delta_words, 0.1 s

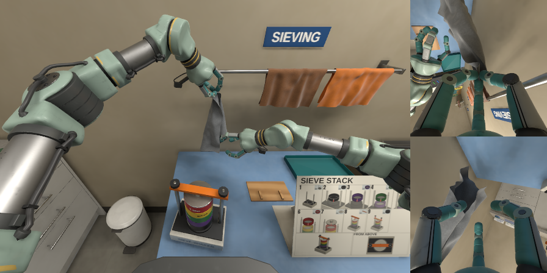R 99 413 508, -65 57 50, -61 -1 -79, 52, tips 0 -34 147, 29 17 147, -29 17 147. L 37 193 564, 49 74 46, -63 -6 78, 3, tips 0 10 144, 8 -4 144, -8 -5 144. Base. Head 0 36. Camera 1466, 0 59 81, 100 0 0

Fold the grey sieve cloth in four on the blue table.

R left 8 down 3 away 7 tipaway 2 ccw 3 tipleft 2t500500500i500500500m501500500 L left 3 up 10 close 3t500490495i486507492m514507492 B500500500 E500499
